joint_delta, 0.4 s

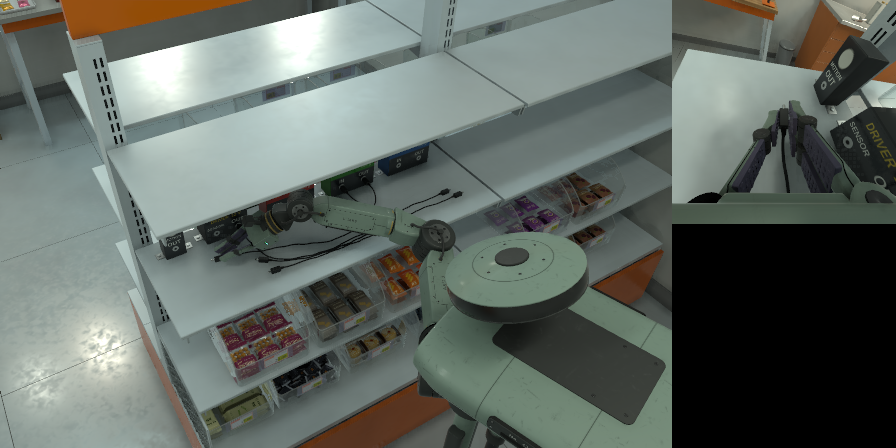R joints 56 101 -76 93 -64 48 -36, 865 88 61, 51 66 -55, 86 -43 28, 12. Torso joints 598. Base. Camera -132 809 1251, 48 -57 -67, -76 -65 1

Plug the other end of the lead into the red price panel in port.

R613589488611411431818488
